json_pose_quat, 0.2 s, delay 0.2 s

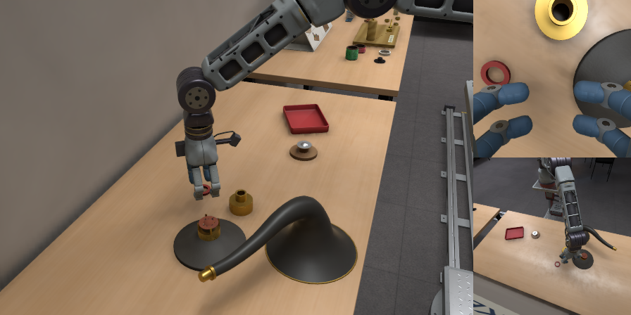R 853 374 70, 1 -1 -100, -58 81 -1, 39, tips 18 -28 131, 18 27 131, -18 28 131, -18 -28 131. Camera 478 1095 677, 31 -78 -54, -93 -36 -2
{"arm": {"position": [0.853, 0.374, 0.070], "rotation": [0.001, -0.305, 0.952, -0.006], "gripper": 0.039, "thumb": [0.018, -0.028, 0.131], "index": [0.018, 0.027, 0.131], "middle": [-0.018, 0.028, 0.131], "ring": [-0.018, -0.028, 0.131]}}

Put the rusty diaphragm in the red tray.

{"arm": {"position": [0.810, 0.448, 0.090], "rotation": [-0.003, -0.309, 0.951, -0.004], "index": [0.018, 0.028, 0.131]}}
